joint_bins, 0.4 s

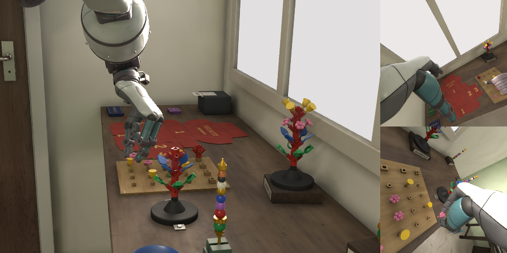R joints 108 19 -121 99 -105 99 -48, 615 -99 88, -30 -18 -94, 55 -84 -1, 5, tips 21 39 153, 24 74 155, 9 55 83. L joints 90 52 -37 121 67 -110 51, 611 251 537, 0 0 -100, -100 0 0, 119, tips 22 14 152, 30 -130 154, 6 -130 154. Torso joints 527. Camera 481 -1182 463, 23 93 -27, 97 -24 2

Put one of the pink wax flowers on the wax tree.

143 154 133 137 126 103 55 0 128 128 128 128 128 128 128 129 125 128 128 128 128 128 128 128 255 128 128 128 128 128 128 128 128 128 128
